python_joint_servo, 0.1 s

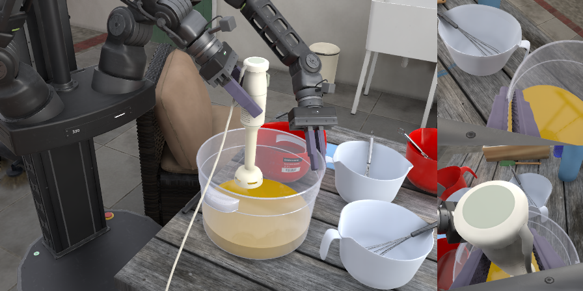R joints -61 39 -37 94 24 20 157, 622 138 351, 58 40 -71, 56 -83 0, 53. L joints 12 45 -13 79 56 38 80, 720 272 177, 57 -45 -69, -58 -81 5, 8. Torso joints 580. Camera 1152 -518 758, -60 61 -52, 70 71 2
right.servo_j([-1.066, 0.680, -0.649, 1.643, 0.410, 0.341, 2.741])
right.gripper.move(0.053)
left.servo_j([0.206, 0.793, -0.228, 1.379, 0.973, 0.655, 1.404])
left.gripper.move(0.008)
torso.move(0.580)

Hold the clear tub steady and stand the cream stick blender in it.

right.servo_j([-0.970, 0.730, -0.536, 1.691, 0.459, 0.214, 2.665])
right.gripper.move(0.043)
left.servo_j([0.211, 0.792, -0.223, 1.381, 0.978, 0.647, 1.387])
left.gripper.move(0.000)
